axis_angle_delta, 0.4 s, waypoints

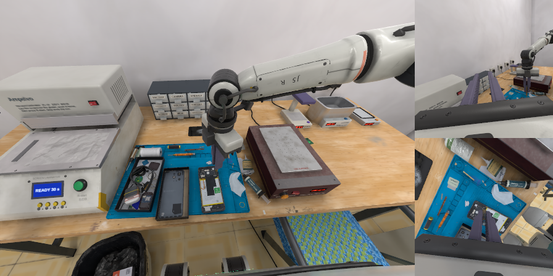R 407 -62 92, 0 0 -100, -93 -38 0, 9. L 377 345 355, 73 -68 1, -68 -73 0, 24. Base. Head -5 46. Camera 150 -7 479, 70 -6 -72, -9 -100 0

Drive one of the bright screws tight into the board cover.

right position: 0.0 0.0 0.1; rotation: 0.10 0.04 0.99 0.4; gripper: 0.0
left position: 0.0 0.0 0.0
